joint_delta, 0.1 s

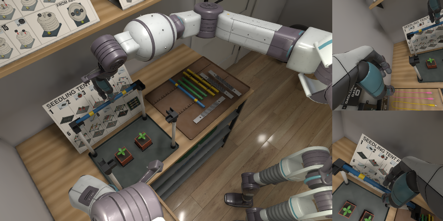R joints 96 40 -74 90 59 -100 88, 799 -213 336, -15 17 -97, 71 -67 -22, 21, tips 21 38 153, 33 79 154, 9 79 154. L joints 142 53 -123 112 85 -50 41, 698 200 437, 0 0 -100, -94 34 0, 36, tips 21 -30 154, 34 -86 155, 9 -86 154. Torso joints 534. Base. Camera 532 303 1003, 4 -57 -82, -100 -6 -1

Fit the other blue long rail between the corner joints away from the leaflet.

R501559514578522497470490t500504499i500497500m499497499 L501499500501499499502499t500501500i500499500m499500500 B500500500
